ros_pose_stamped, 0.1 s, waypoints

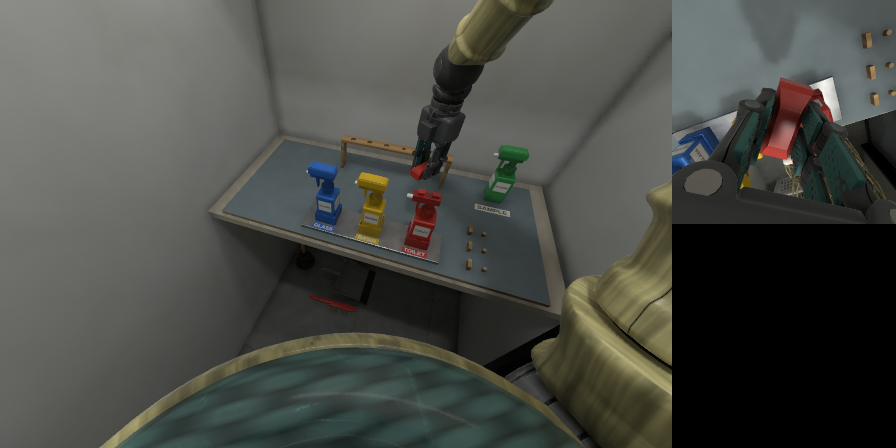R 609 -367 230, 0 0 -100, -94 -35 0, 28. Camera 126 -18 643, 63 -15 -76, -22 -97 0
pose: {position: {x: 0.6085, y: -0.3674, z: 0.2295}, orientation: {x: 0.822, y: -0.570, z: 0.002, w: 0.001}}
gripper: {position: 0.0284}

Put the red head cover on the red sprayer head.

pose: {position: {x: 0.5919, y: -0.3623, z: 0.2385}, orientation: {x: 0.758, y: -0.652, z: 0.000, w: 0.002}}
gripper: {position: 0.0000}
